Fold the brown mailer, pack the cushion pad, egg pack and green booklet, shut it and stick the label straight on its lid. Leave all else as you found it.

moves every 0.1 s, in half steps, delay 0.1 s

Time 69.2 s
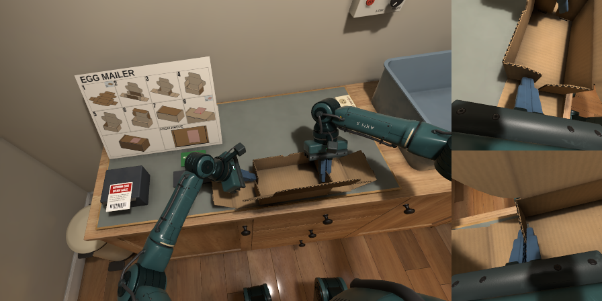C558 R563674324507581441401500489003e611611304 L513673326564575517526500403000e443647252

L545506523500472500500
L538504528500472500500
L526502530500478500500
L516502527500484500500
L507502519500490500500
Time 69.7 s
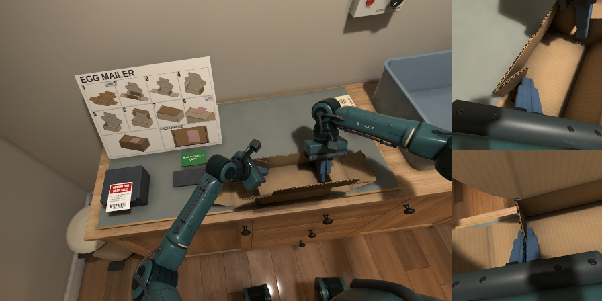C558 R563674324506581441401500489003e612611304 L521674333559575531546500411000e449650254

L500500510500498500500
L480490499500512498500
L456482485500522500500
L432480470502528500500
L429482461502528500500
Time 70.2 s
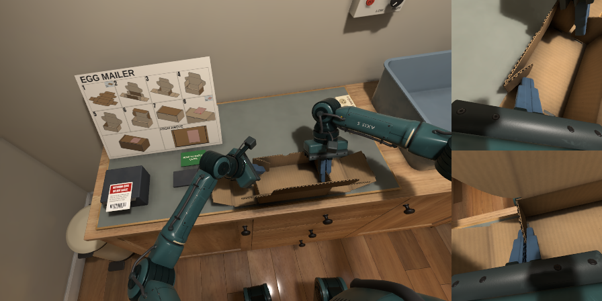C558 R563674324506581441401500489003e612611304 L513671330562575524536500407000e444646253

L454490473500518500500
L483496489
hold
hold
L500502502
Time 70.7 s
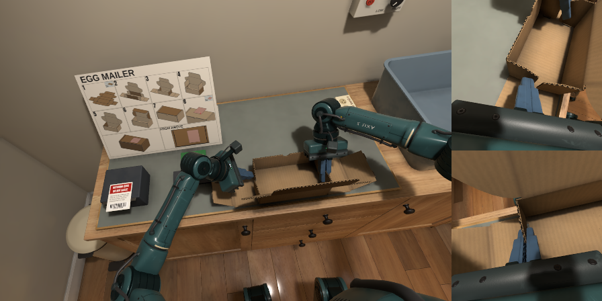C558 R563674324506581441401500489003e612611304 L507670327564574519528500404000e440644250

hold
L500502502
L499502504
hold
L500502502
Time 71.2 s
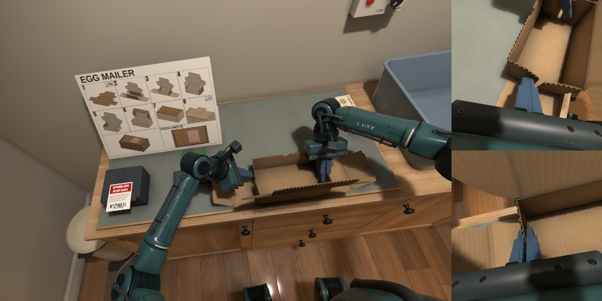C558 R563674324506581441401500489003e612611304 L507670327564574519528500404000e440645251

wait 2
L482462495509518505530
L462424486520538513500
L440420481534558519500
L431444477539570524500
L422462478541576524500
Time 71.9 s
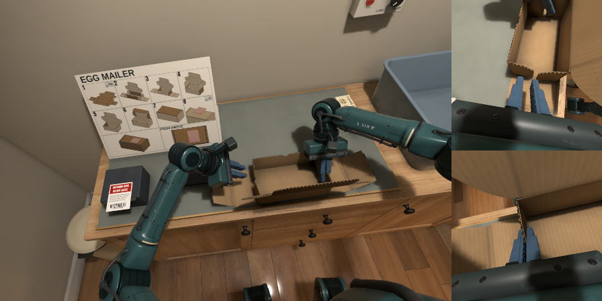C558 R563674324506581441401500489003e611611304 L500659324562577514504515401018e435638252

L422474478543578525500
L424488481543578521500
L428502483544578519500
L437528489547576511500
L453552493546574505500
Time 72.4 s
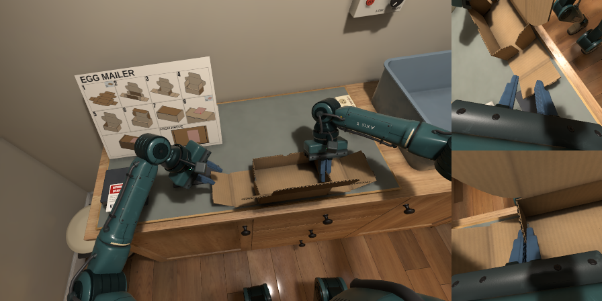C558 R563674324506581441401500489003e611611304 L479653319552585507433545441030e426629246

L482564499536558501500
L510558503524538502500
L516538502512520502500
hold
hold
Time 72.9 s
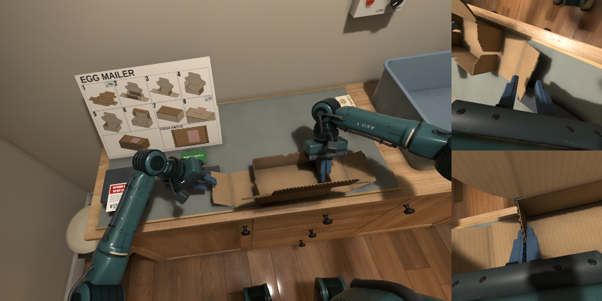C558 R563674324506581441401500489003e612611304 L476666318554584506418554482030e427632243

hold
hold
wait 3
L512518502502504498500
L524536502504506499500
L532534503
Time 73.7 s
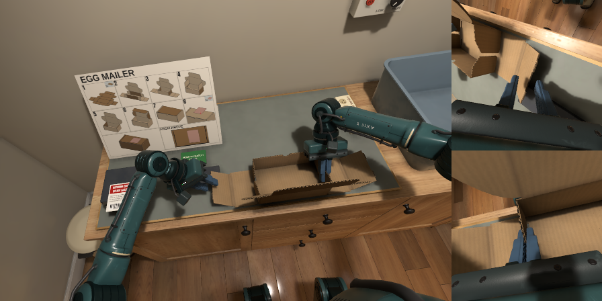C558 R563674324506581441401500489003e611611304 L479669318554584506418555484030e428634243

L530518504
L520508503
hold
hold
hold
L504498503504506501495
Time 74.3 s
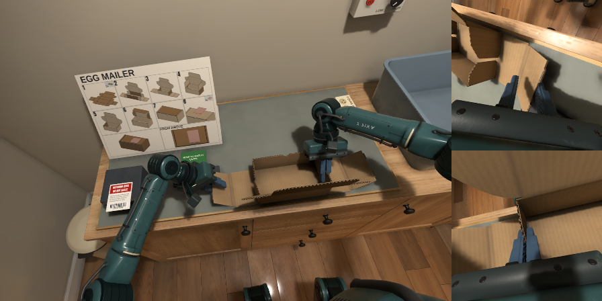C558 R563674324506581441401500489003e611611304 L483672318554584507418555485030e429636244

L508496501506510501500
L508494501504508501495
L506494501502502502495
L506488503499500508495
L510482501497500518495
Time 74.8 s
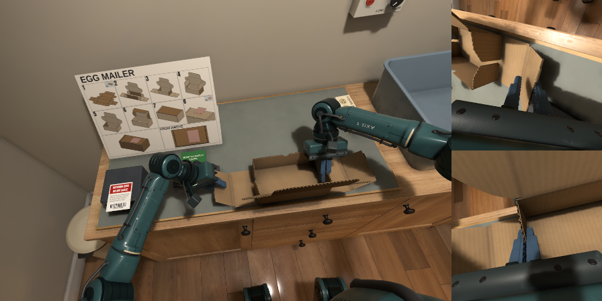C558 R563674324506581441401500489003e612611304 L484670319553584507416554490017e430635246

L522470503494500538495
L532458503494500556495
L540448506493500562496e545462602
L547446507493500560497e554446609
L557450509493500560497e568428613
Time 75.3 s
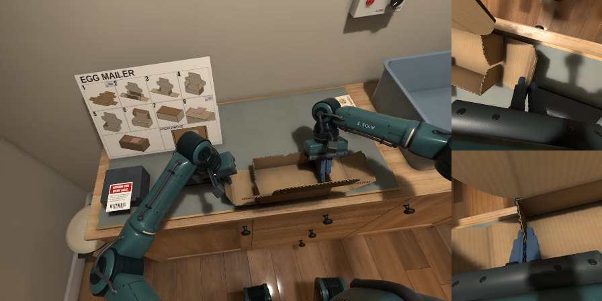C558 R563674324506580441401499489003e612611304 L491660319515599502402515489005e438627267

L566456508493500560500e584416612
L578468508493500558500e602406604
L582482508494500554500e614396590
L578494508495500546497e619404568
L566502506496500538500e613422545
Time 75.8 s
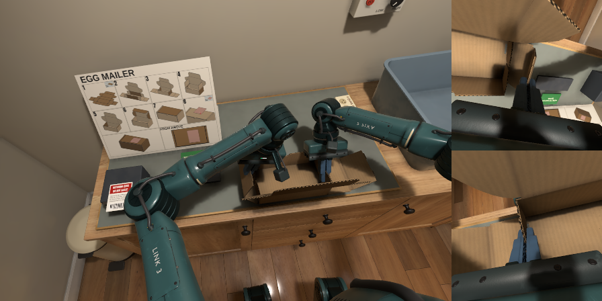C558 R563674324506581441401500489003e611611304 L508650321460592496409460490002e465602292

L542510504497500520500e568460520
L518512503500500502504e521490505
L504512501501500494500e496502499
hold
hold
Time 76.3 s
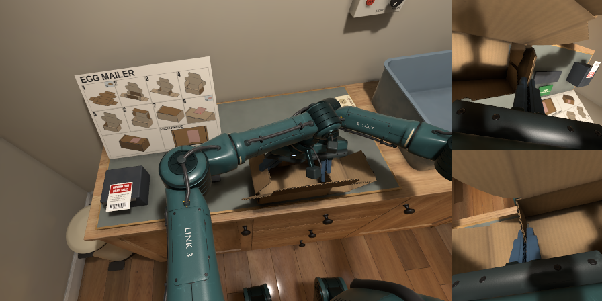C558 R563674324506581441401500489003e611611304 L514649322447584494416446490002e475596295

hold
L504512501501500494540
L504512501501500494540
L502504500501500496533
hold
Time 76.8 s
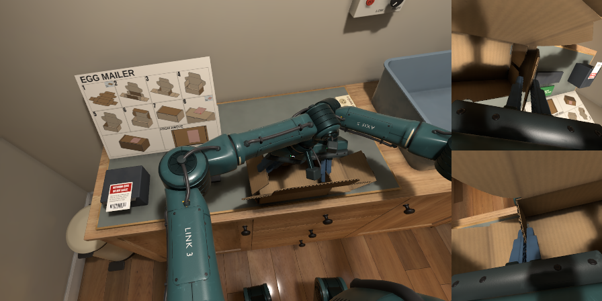C558 R563674324506580441401500489003e612611304 L514651322448585495415448490020e474597295

hold
hold
hold
hold
L490496500500500490500e473490494
L470488500502500474500e428468483
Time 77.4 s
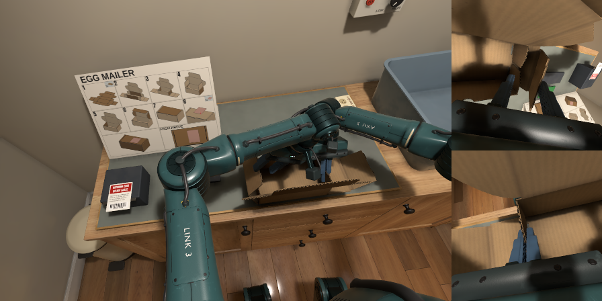C558 R563674324506580441401500489003e611611304 L515651322449586495415449490044e472596294

Re494506501 L448476496504500458500e388452465
L438466493506500448500e365464443
L428464493507500442500
L416474493507500440500
L406492490505500438500
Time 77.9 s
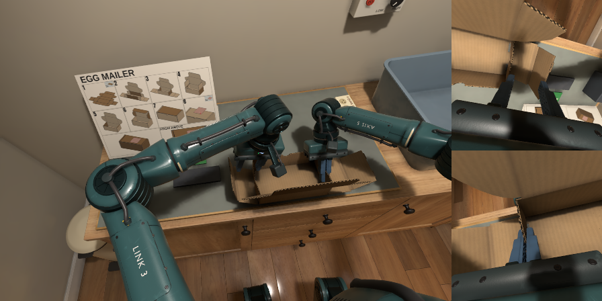C558 R563674324506580441401500489003e611611304 L500643320489599500401489489044e438591277

L404504490505502438500
L410524493501502439500
L424548495495504441500
L448566498494504445500
L478576501499504451500
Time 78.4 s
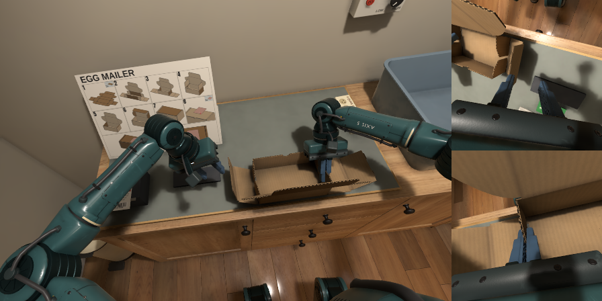C558 R563674324506580441401500489003e611611304 L479648318538592501408538490044e420599253

L512574500499504464500
L541566496494506475500
L547546497492508485500
L527522498
hold
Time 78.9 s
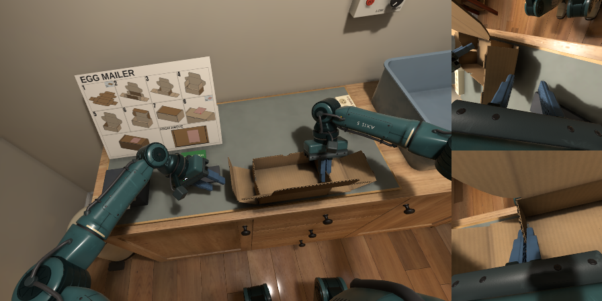C558 R563674324506580441401500489003e611611304 L483665317565576494424565492044e421610251

hold
L500500502
L522500503498502500500
L560496503494504499500
L583492500490508500500
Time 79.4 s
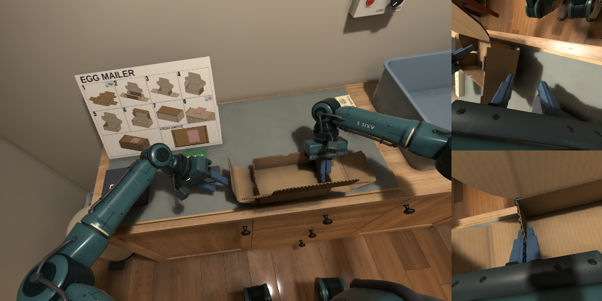C558 R563674324506580441401500489003e611611304 L486665317565575493424565492044e422611254

L583488500488510500500
L575490499486512500500e536502554
L571496497483512504500
L563500495484510510500
L555504494488510512500
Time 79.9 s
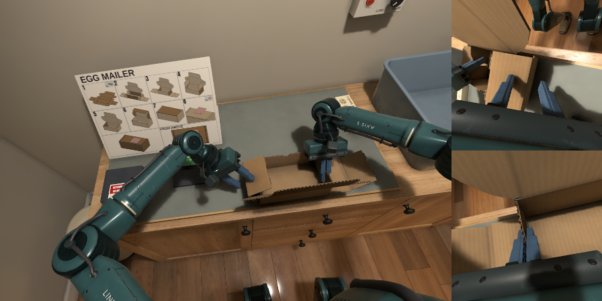C558 R563674324507580441401500489003e611611304 L507662317563575478422562491044e432612268

L547506495490508513500
L541506494490506513500
L531510495489504523500
L523516493484506536500
L522524491481506546500
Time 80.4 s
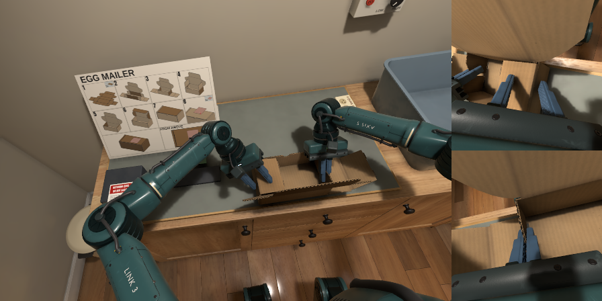C558 R564674324507581441401500488003e611611304 L515663316548581467412547490045e442609279

L520532487481504548500e571480551
L518538485481504544500
L517544484482502538500
L516542488488500527500
L514534490494500515500
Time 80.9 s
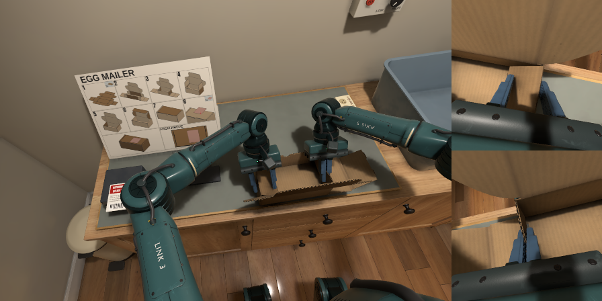C558 R564674324507580441401500488003e611610304 L517669314510587452401505488046e459606289

L513524492497500506500
hold
hold
L505520495499502496490
L497526493499502496490
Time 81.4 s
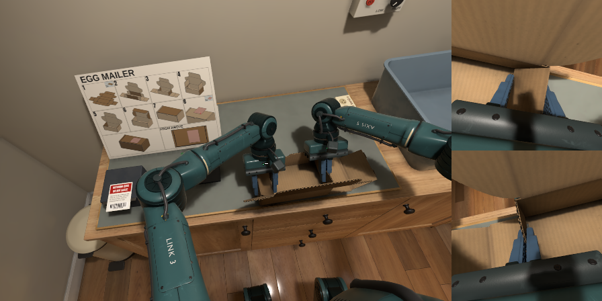C558 R564674324507580441401500488003e611610304 L517672313504587451401498488046e461607290

L493526493499500496490
L493518495498502498490
L492512497498502500490
L496512497498500498490
L498512498498500498490
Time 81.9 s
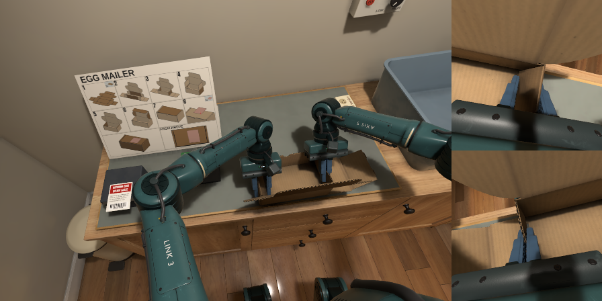C558 R564674324507580441401500488003e611610304 L514674313505587452401499489025e459608289

L502512498496500497490
L505510497496500499490
L509510497496500499492
L510510498498502498492
L510510498498502498493
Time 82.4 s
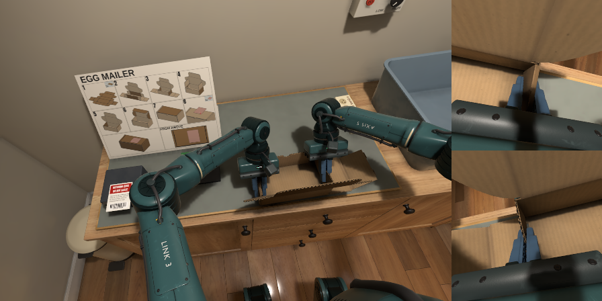C558 R564674324507580441401500488003e611610304 L513674312505587452401499488011e458608288

L512510498498502498495
L514510498498502498495
L514510498498502498495
hold
hold
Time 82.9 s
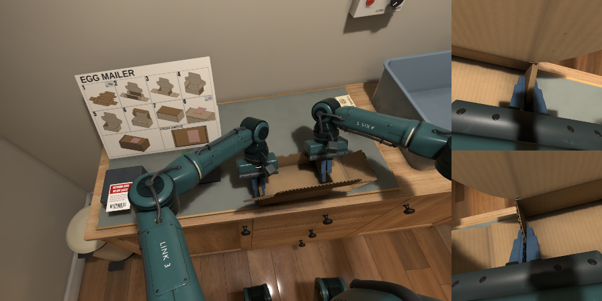C558 R564674324507580441401500488003e611610304 L512674312505587452401499488008e457608288

hold
hold
hold
L506514499498502498507
L498520498
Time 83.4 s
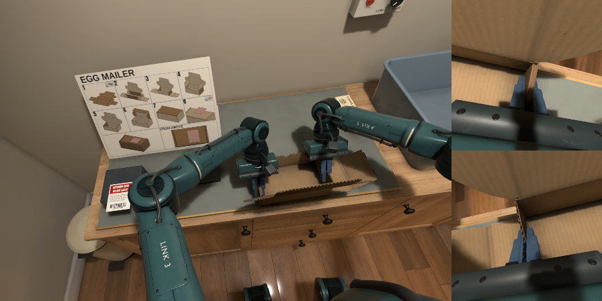C558 R564674324507580441401500488003e611610304 L512674312505587452401499488008e457608288

L496524497498502498507
L496530497
L496532497
L496532497
L496532497498502500507
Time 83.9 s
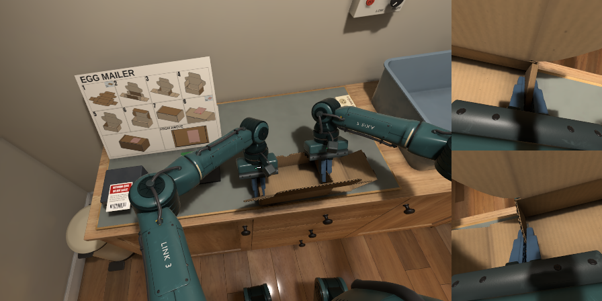C558 R564674324507580441401500488003e611610304 L512675312505587452401500488009e457608288

L497532495
L497530495
hold
hold
L497526495492500499514
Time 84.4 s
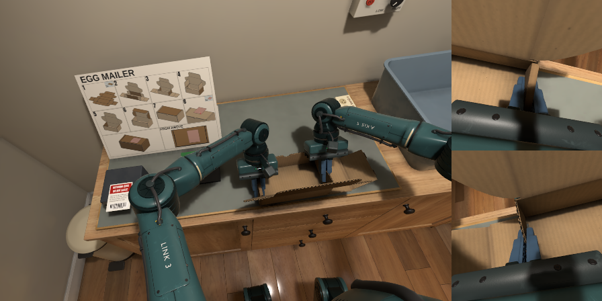C558 R564674324507580441401500488003e611611304 L512676313505588453401500489010e457608288

L497526495492500499506
L497524493492500499500
hold
hold
L495522491
